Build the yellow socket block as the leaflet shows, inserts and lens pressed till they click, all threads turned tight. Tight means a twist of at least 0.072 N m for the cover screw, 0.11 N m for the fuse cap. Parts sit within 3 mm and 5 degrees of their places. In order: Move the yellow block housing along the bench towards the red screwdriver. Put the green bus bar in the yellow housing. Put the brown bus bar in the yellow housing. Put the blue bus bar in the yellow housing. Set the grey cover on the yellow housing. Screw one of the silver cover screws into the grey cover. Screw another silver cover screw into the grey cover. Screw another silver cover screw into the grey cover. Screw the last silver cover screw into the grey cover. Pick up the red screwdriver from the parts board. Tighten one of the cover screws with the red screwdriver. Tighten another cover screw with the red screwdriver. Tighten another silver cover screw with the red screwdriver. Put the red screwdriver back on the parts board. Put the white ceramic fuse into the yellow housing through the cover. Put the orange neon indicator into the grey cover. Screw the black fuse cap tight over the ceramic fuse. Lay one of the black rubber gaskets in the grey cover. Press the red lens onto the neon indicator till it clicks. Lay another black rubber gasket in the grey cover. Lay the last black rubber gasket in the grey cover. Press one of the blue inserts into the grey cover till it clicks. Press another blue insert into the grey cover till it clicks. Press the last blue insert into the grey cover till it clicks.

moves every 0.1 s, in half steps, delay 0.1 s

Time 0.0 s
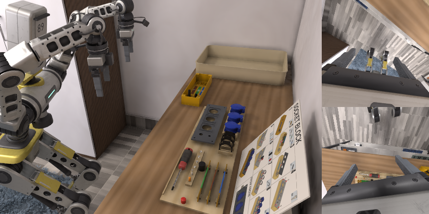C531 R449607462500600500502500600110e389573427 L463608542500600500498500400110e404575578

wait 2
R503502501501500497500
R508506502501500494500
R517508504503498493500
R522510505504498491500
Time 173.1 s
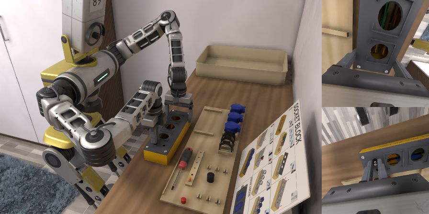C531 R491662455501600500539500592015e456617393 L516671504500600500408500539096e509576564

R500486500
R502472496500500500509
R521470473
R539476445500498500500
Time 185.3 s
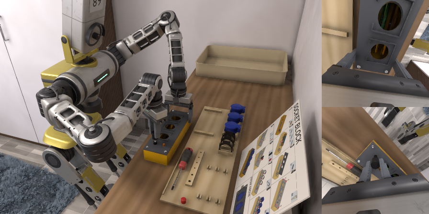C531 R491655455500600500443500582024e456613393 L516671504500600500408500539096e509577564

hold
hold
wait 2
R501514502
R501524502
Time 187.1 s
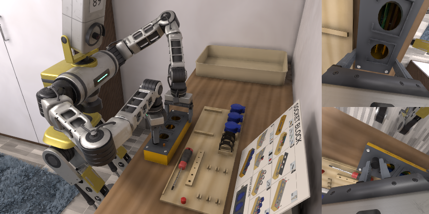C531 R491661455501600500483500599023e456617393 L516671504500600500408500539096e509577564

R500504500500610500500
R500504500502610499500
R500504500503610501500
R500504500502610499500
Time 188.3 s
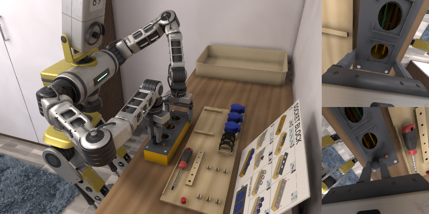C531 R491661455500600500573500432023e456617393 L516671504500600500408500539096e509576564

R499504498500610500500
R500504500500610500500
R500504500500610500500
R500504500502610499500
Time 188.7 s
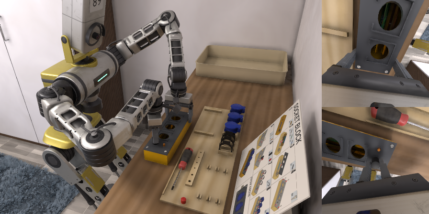C531 R491661455500600500499500400023e456617393 L516671504500600500408500539096e509577564

R500504500502610499500
R498504501500610500500
R498504501500608500500
R498504501502608499500
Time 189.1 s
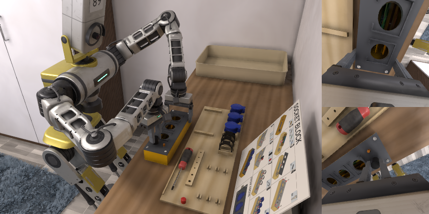C531 R491661455500600500426500433023e456618393 L516671504500600500408500539096e509577564

R500504500502610499500
R500504500500602500500
R500504500500564500500
hold
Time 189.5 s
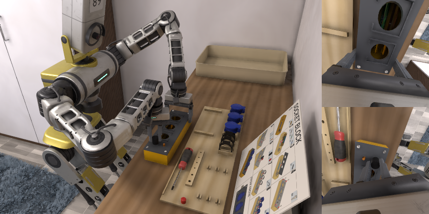C531 R491661455500600500400500502023e456619393 L516671504500600500408500539096e509577564

hold
R500504500502500499500
hold
hold
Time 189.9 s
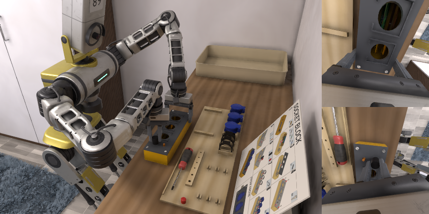C531 R491661455500600500400500507023e456619393 L516671504500600500408500539096e509577564

R500504500500500500510
R500504500500500500508
hold
hold
R498498501500490500500
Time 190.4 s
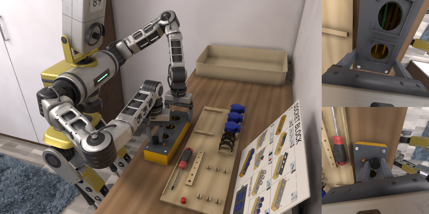C531 R491661455500600500400500507031e456619393 L516671504500600500408500539096e509577564

R500498500500450500500
R500500500500410500500
R500500500500390500500
R500500500500386500500e500490500
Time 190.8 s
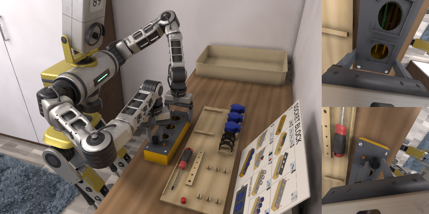C531 R491661455500600500404500471031e456619393 L516671504500600500408500539096e509577564

R500500500499386498500
R500500500499386498500
R500500500500386500500
R500500500500386500500
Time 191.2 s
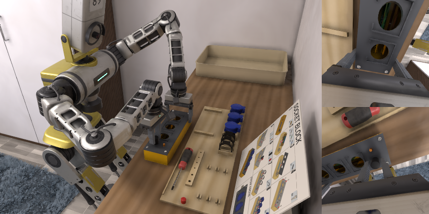C531 R491661455501600500459500409031e456618393 L516671504500600500408500539096e509576564

R500500500500386500500
R500500500500386500500
R500500500500386500500
R500500500499386498500
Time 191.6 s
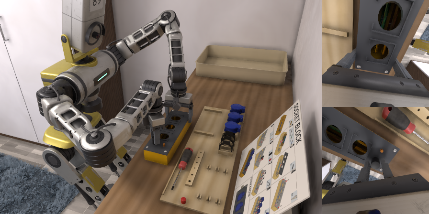C531 R491661455500600500543500410031e456618393 L516671504500600500408500539096e509576564

R500500500499386498500
R500500500500384500500
R500500500498384501500
R500500500500386500500
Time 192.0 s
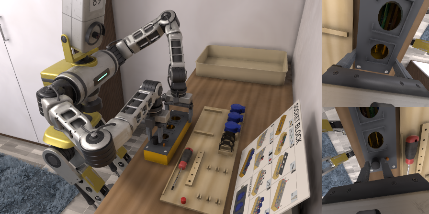C531 R491661455501600500597499475031e456618393 L516671504500600500408500539096e509576564

R500500500500386500500
R499500498500386500500e500490500
R500500500499386498500
R500500500499386498500
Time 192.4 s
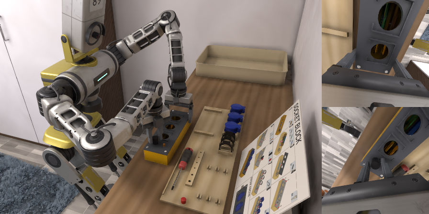C531 R491661455500600500582500557031e456617393 L516671504500600500408500539096e509576564

R500500500500386500500
R500500500498394501500
R500500500500434500500
R500500500500476500469
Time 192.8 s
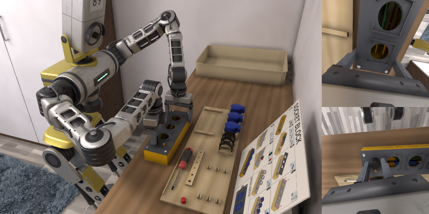C531 R491661455500600500512500599031e456616393 L516671504500600500408500539096e509576564

hold
hold
hold
R500500500500508500500
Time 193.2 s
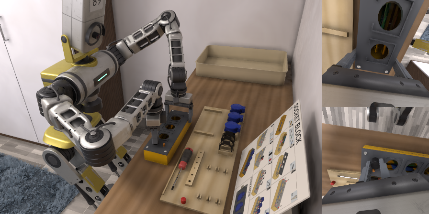C531 R491661455500600501502499600023e456616393 L516671504500600500408500539096e509576564

R500500500500548500500
R500500500500592500500
R500500500500610500500
R500500500500614500500
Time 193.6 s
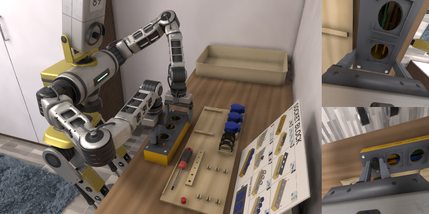C531 R491661455501600500546499589023e456617393 L516671504500600500408500539096e509576564

R500500500500614500500
R500500500501614502500
R500500500501614502500
R499500498500614500500
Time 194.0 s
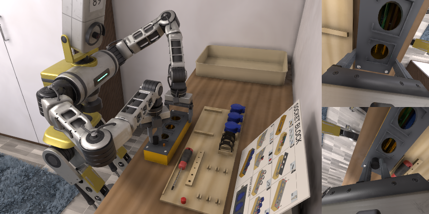C531 R491661455500600500597500523023e456617393 L516671504500600500408500539096e509576564

R499502498500616500500e499494498
R499500498503616501500
R500500500502614499500
R500500500500614500500
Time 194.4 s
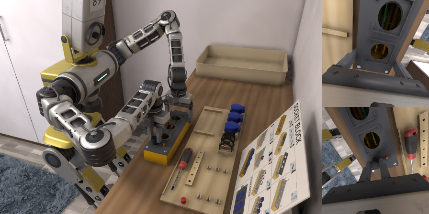C531 R491661455501600500580500440023e456617393 L516671504500600500408500539096e509576564

R500500500501614502500
R500500500502614499500
R500500500502614499500
R500500500503614501500
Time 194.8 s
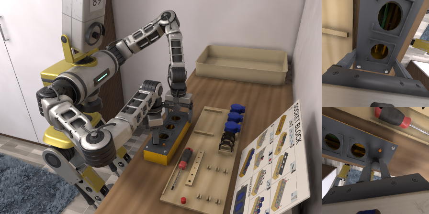C531 R491661455501600500507500400023e456617393 L516671504500600500408500539096e509576564

R500500500503614501500
R500500500502614499500
R500500500502616499500
R501500502502616499500
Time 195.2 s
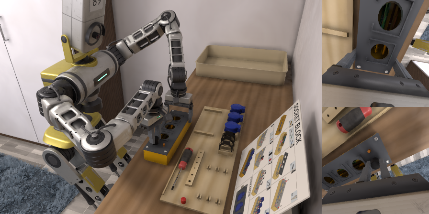C531 R491661455500600499429500430023e456618393 L516671504500600500408500539096e509576564

R501500502502614499500
R501500502502606499500
R500500500502566499500
R500500500502524499500
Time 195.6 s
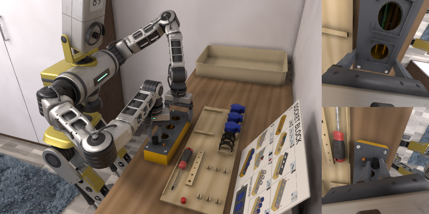C531 R491661455500600499400500502023e456619393 L516671504500600500408500539096e509576564

hold
hold
R500500500501500497510
R500500500501500497508
hold
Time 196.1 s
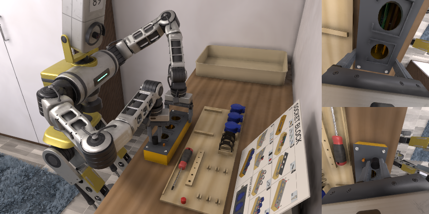C531 R491661455500600500400500507023e456619393 L516671504500600500408500539096e509576564

hold
hold
hold
R500500500500492500500
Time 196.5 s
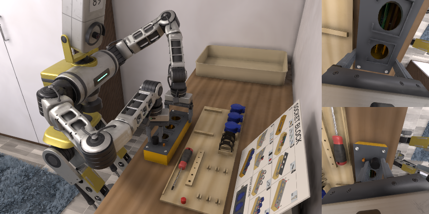C531 R491661455501600500400501507031e456619393 L516671504500600500408500539096e509576564

R500500500500452500500
R500500500500408500500e500492500
R500500500500390500500
R500500500500386500500
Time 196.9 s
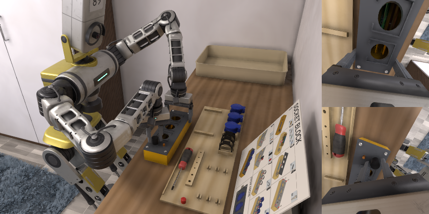C531 R491661455501600500404501471031e456619393 L516671504500600500408500539096e509576564

R500500500499386498500
R500500500499386498500
R500500500500386500500
R500500500498386501500
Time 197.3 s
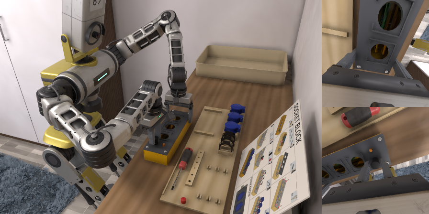C531 R491661455501600500459501409031e456618393 L516671504500600500408500539096e509576564

R500500500499386498500
R500500500500386500500
R500500500500386500500
R500500500500384500500
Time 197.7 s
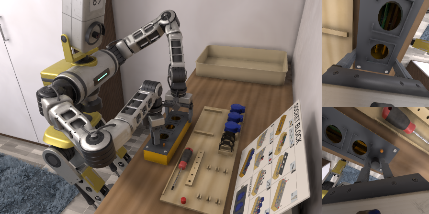C531 R491661455501600500543500410031e456618393 L516671504500600500408500539096e509576564

R500500500500384500500
R500500500499386498500
R500500500499386498500e499492498
R500498500498386501500
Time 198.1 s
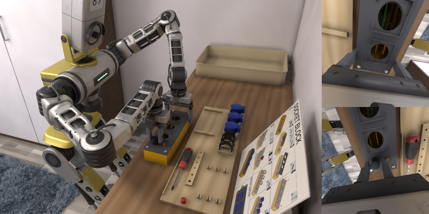C531 R491661455501600500597499475031e456618393 L516671504500600500408500539096e509576564

R500498500498386501500
R500500500500386500500
R500500500500386500500
R500500500500386500500
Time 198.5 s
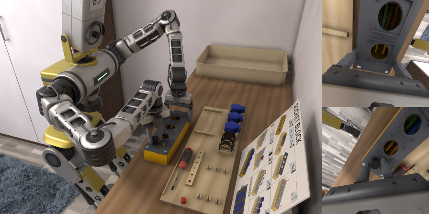C531 R491661455501600500582500557031e456617393 L516671504500600500408500539096e509576564

R500500500500386500500
R500500500500394500500
R500500500500434500500
R500500500500476500469
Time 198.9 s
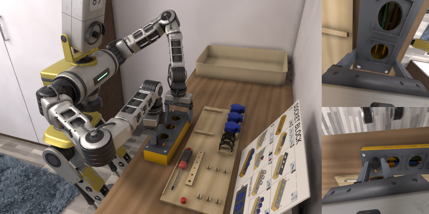C531 R491661455500600500513500599031e456617393 L516671504500600500408500539096e509576564

hold
hold
hold
R500500500500508500500
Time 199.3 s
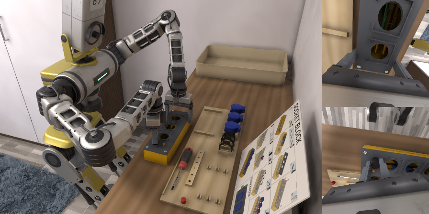C531 R491661455500600501502499600023e456617393 L516671504500600500408500539096e509576564

R500500500500548500500
R500500500500592500500
R500500500500610500500
R500500500500614500500e499496498
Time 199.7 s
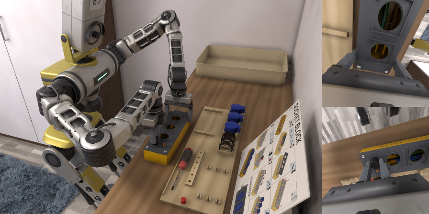C531 R491661455501600500546499589023e456617393 L516671504500600500408500539096e509576564

R500500500500614500500
R500500500500614500500
R500500500501614502500
R500500500503614501500
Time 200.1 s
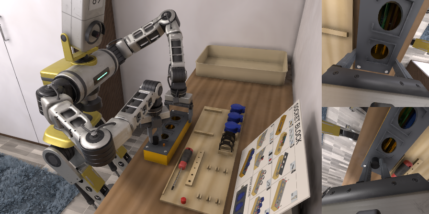C531 R491661455501600500597499523023e456617393 L516671504500600500408500539096e509576563

R500500500502614499500
R500500500500616500500
R500500500501616502500e502494499
R500500500502614499500
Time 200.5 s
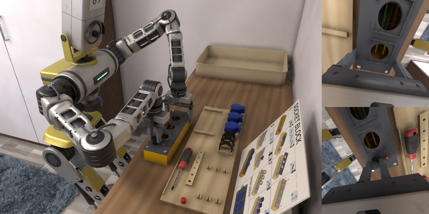C531 R491661455501600500580500440023e456618393 L516671504500600500408500539096e509576563

R500500500500614500500
R500500500503614501500
R500500500502614499500
R500500500502614499500
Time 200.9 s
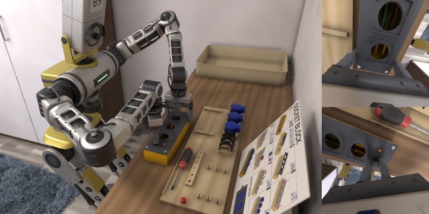C531 R491661455501600500507500400023e456617393 L516671504500600500408500539096e509577564

R500500500503614501500
R500500500503614501500
R500500500502614499500
R500500500502616499500
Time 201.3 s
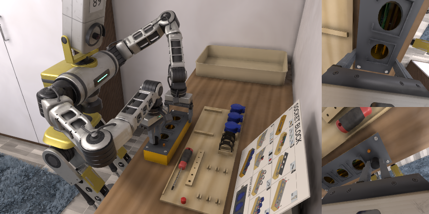C531 R491662455500600500429500430023e456618393 L516671504500600500408500539096e509577564

R500500500502616499500
R500500500502606499500
R500500500502566499500
hold
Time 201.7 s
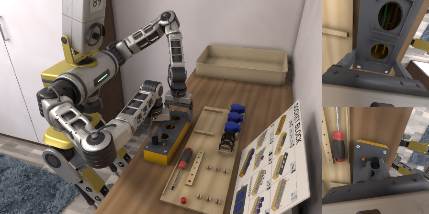C531 R491662455500600500400500502023e456619393 L516671504500600500408500539096e509577564

hold
R500500500499500498500
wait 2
R500500500499500498510
R500500500499500498508
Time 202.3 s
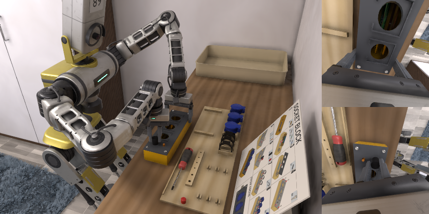C531 R491662455500600500400500506023e456619393 L516671504500600500408500539096e509577564

hold
hold
R502500499502492499500
R502500499500452500500
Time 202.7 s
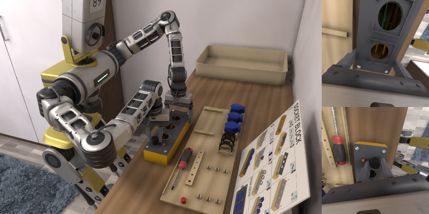C531 R491662455501600500400501506031e456619393 L516671504500600500408500539096e509577564

R500500500500410500500
R498500501500390500500
R500500500500386500500
R500500500498386501500
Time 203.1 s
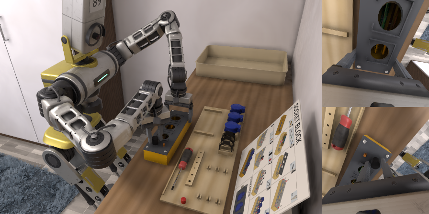C531 R491662455501600500412501452031e456619393 L516671504500600500408500539096e509577564

R500500500499386498500
R500500500499386498500
R500500500500386500500
R500500500500386500500
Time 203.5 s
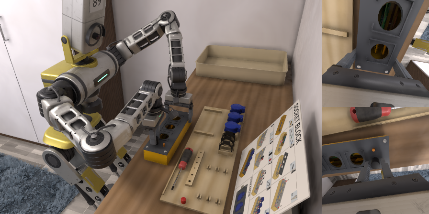C531 R491662455501600500480500402031e456619393 L516671504500600500408500539096e509577564

R500498500500386500500
R500498500500386500500
R500500500499386498500
R500500500499386498500
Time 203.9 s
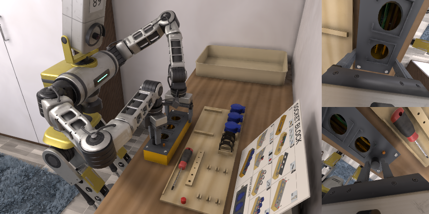C531 R491661455500600500561500421031e456619393 L516671504500600500408500539096e509577564

R500500500498384501500
R500500500498384501500e501494502
R500500500500386500500
R500500500500386500500
